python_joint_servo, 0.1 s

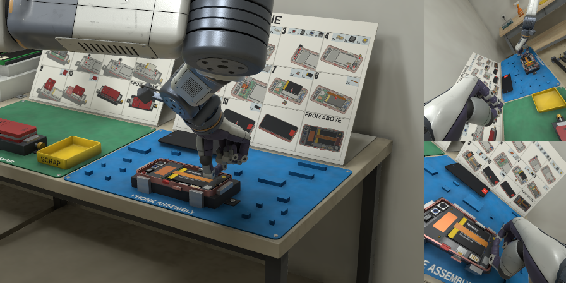R joints 83 87 -115 117 32 -43 75, 454 -432 42, 0 0 -100, 97 -24 0, 0, tips 18 40 106, 20 51 107, 7 44 65, -10 42 58, -21 41 52. L joints 79 8 -47 41 -86 86 120, 675 9 266, -5 -20 -98, -3 98 -20, 0, tips 14 -39 123, 22 -48 125, 4 -49 124, -12 -51 122, -28 -53 110. Torso joints 728. Base. Camera -652 -806 561, 88 31 -36, 32 -95 -1
right.servo_j([1.446, 1.511, -2.007, 2.040, 0.563, -0.755, 1.301])
right.gripper.move(0.000)
right.move_thumb(0.018, 0.040, 0.106)
right.move_index(0.020, 0.051, 0.107)
right.move_middle(0.007, 0.044, 0.065)
right.move_ring(-0.010, 0.042, 0.058)
right.move_little(-0.021, 0.041, 0.052)
left.servo_j([1.380, 0.136, -0.816, 0.715, -1.493, 1.503, 2.103])
left.gripper.move(0.000)
left.move_thumb(0.014, -0.039, 0.123)
left.move_index(0.022, -0.048, 0.125)
left.move_middle(0.004, -0.049, 0.124)
left.move_ring(-0.012, -0.051, 0.122)
left.move_little(-0.028, -0.053, 0.110)
torso.move(0.728)
base.move(0.000, 0.000, 0.000)

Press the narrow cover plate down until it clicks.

right.servo_j([1.446, 1.511, -2.007, 2.041, 0.564, -0.755, 1.300])
right.move_thumb(0.018, 0.042, 0.105)
right.move_index(0.020, 0.049, 0.106)
right.move_middle(0.007, 0.044, 0.066)
right.move_ring(-0.010, 0.042, 0.060)
right.move_little(-0.022, 0.040, 0.055)
left.servo_j([1.380, 0.136, -0.816, 0.717, -1.493, 1.503, 2.104])
left.move_thumb(0.014, -0.042, 0.122)
left.move_index(0.022, -0.051, 0.125)
left.move_little(-0.028, -0.052, 0.110)
